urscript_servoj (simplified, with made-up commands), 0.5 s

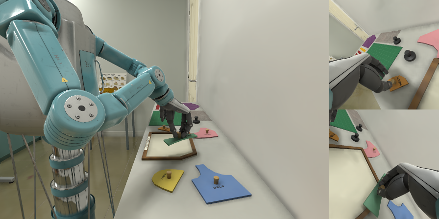R joints 30 32 -49 118 18 -79 38, 437 -121 85, 1 -3 -100, 95 31 0, 8, tips 15 34 125, 21 57 126, 4 57 125. L joints 64 28 -92 105 37 -111 139, 421 174 62, 0 0 -100, -48 -88 0, 24, tips 15 -28 124, 21 -66 126, 4 -66 125. Torso joints 391. Base. Camera 308 -752 319, 12 97 -22, 99 -13 -1
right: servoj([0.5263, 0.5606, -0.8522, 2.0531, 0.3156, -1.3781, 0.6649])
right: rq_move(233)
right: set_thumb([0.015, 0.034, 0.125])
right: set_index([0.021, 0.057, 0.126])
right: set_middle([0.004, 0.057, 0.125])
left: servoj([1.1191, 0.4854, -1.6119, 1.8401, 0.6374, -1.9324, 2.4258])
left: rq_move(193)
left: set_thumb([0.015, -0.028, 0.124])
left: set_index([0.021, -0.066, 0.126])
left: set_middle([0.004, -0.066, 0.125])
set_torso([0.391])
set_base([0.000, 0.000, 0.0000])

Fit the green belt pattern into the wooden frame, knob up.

right: servoj([0.5489, 0.6744, -0.9053, 2.1053, 0.5429, -1.2011, 0.3692])
right: rq_move(255)
right: set_thumb([0.015, 0.036, 0.124])
right: set_index([0.021, 0.054, 0.126])
left: rq_move(192)
left: set_thumb([0.015, -0.027, 0.124])
left: set_middle([0.004, -0.067, 0.125])
set_base([0.000, 0.000, 0.0002])
